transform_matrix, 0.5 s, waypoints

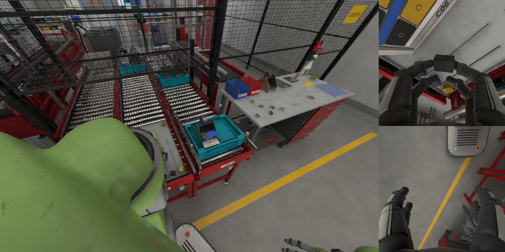R 354 -291 203, 0 0 -100, 0 100 0, 126, tips 18 -74 147, 18 74 147, -18 74 147, -18 -74 147. L 279 491 75, 6 -16 -99, 95 33 0, 31, tips 18 24 146, 18 -23 146, -18 -17 145, -18 17 145. Base. Head 43 46. Camera 91 56 883, 51 47 -72, 68 -73 0
right matrix: -1.000 0.000 -0.002 0.354 0.000 1.000 -0.001 -0.291 0.002 -0.001 -1.000 0.203; gripper: 0.126; thumb: 0.018 -0.074 0.147; index: 0.018 0.074 0.147; middle: -0.018 0.074 0.147; ring: -0.018 -0.074 0.147
left matrix: -0.320 0.946 0.060 0.279 0.932 0.326 -0.159 0.491 -0.170 0.005 -0.985 0.075; gripper: 0.031; thumb: 0.018 0.024 0.146; index: 0.018 -0.023 0.146; middle: -0.018 -0.017 0.145; ring: -0.018 0.017 0.145
base: 0.000 0.000 0.000
head: 0.750 0.799

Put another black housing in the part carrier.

right matrix: -1.000 0.000 -0.001 0.355 0.000 1.000 0.000 -0.292 0.001 0.000 -1.000 0.203
left matrix: -0.529 0.842 0.102 0.408 0.828 0.539 -0.156 0.424 -0.186 0.002 -0.982 0.192; gripper: 0.017; thumb: 0.018 0.020 0.145; index: 0.018 -0.016 0.144
